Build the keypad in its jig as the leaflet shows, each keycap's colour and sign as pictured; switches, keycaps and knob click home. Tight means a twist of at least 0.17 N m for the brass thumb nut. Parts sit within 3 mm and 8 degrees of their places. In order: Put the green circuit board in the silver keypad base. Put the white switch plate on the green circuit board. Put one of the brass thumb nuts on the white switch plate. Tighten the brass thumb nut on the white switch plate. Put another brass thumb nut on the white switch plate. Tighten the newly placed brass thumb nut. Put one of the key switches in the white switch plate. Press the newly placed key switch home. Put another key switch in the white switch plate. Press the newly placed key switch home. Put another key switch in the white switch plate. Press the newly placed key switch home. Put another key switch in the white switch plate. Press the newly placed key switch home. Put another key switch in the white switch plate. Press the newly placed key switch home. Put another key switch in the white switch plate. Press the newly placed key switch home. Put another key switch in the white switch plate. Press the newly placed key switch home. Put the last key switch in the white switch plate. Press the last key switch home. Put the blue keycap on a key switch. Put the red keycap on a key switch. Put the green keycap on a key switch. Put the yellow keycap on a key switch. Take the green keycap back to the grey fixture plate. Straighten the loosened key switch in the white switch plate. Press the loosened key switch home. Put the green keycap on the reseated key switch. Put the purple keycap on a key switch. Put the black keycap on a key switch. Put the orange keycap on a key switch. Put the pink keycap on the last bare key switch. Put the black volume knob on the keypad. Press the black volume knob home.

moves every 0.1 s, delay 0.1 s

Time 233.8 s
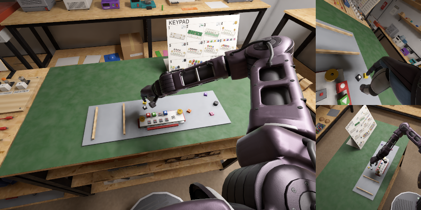C552 R488624352497600503423496564016t512520604i513559605m505536562r491534555l482533548e565549323 E476552

R491503513500476501500l500500501e467469508
R494500513501482500500l500500501e474480506
R494500512502487500500e491503503
R496502507501489500500e509524500
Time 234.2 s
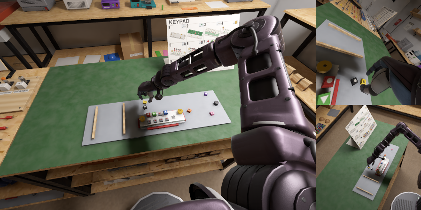C552 R485624358496600502408495539016t512520604i513559605m505536562r491534555l482533549e556540326 E476552

R497502505500489501500
R497502505500489500500
R496503505500489500500
R495505505500490500500
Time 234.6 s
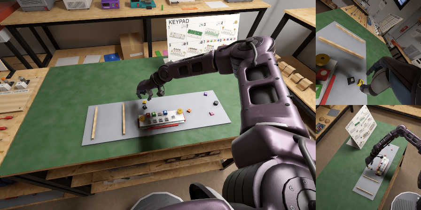C552 R483626361495600501403495525016t512520604i513559605m505536562r491534555l482533550e558550326 E476552

R496509505500491500500
R497508503500493500500
R499505500
hold
